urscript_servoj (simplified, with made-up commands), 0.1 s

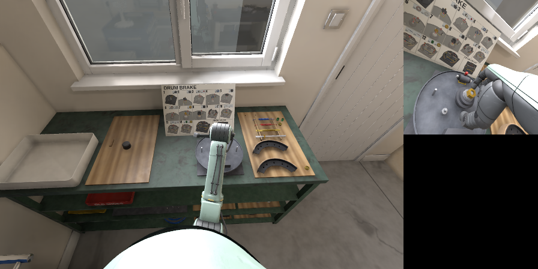R joints 24 19 109 -5 -90 6, 615 -241 119, 1 -1 -100, 85 -53 2, 44, tips 18 13 146, 19 100 146, 8 52 90, -13 49 79. Torso joints 625. Base. Head -14 48. Camera 107 -19 804, 65 -17 -74, -25 -97 0
servoj([0.4248, 0.3265, 1.9091, -0.0862, -1.5790, 0.1060])
rq_move(158)
set_thumb([0.018, 0.013, 0.146])
set_index([0.019, 0.100, 0.146])
set_middle([0.008, 0.052, 0.090])
set_ring([-0.013, 0.049, 0.079])
set_torso([0.625])
set_base([0.000, 0.000, 0.0000])
set_head([-0.2482, 0.8340])

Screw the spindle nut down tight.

servoj([0.4356, 0.3120, 1.9549, -0.0732, -1.6183, 0.0993])
set_thumb([0.017, 0.013, 0.146])
set_middle([0.008, 0.052, 0.089])
set_ring([-0.014, 0.049, 0.079])
set_base([0.000, 0.000, -0.0001])
